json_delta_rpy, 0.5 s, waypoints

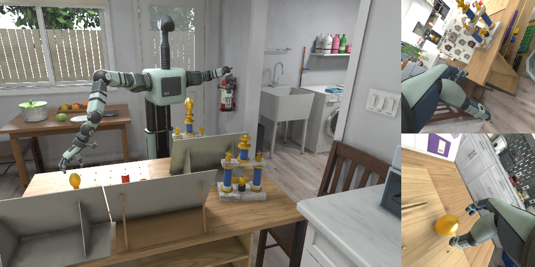R 373 -673 907, -2 0 -100, 10 -100 0, 64, tips 13 1 105, 20 78 106, 5 77 105, -8 34 55. L 217 400 1048, 1 1 -100, -77 64 0, 81, tips 13 10 103, 18 -89 104, 3 -90 105, -11 -90 102. Base. Camera 1659 -769 1507, -79 51 -34, 54 84 1

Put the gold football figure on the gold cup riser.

{"right": {"position": {"x": 6.7, "y": -3.7, "z": -36.0}, "thumb": {"thumb_x": 0.0, "thumb_y": 1.0, "thumb_z": 0.0}, "index": {"index_x": 0.0, "index_y": -0.1, "index_z": 0.0}, "middle": {"middle_x": 0.0, "middle_y": -0.9, "middle_z": 0.0}, "ring": {"ring_x": 0.0, "ring_y": -0.1, "ring_z": -0.8}}, "left": {"position": {"x": 0.2, "y": -0.2, "z": 0.0}}, "base": {"forward": 0.1, "left": 0.2, "turn_left": 0.0}}
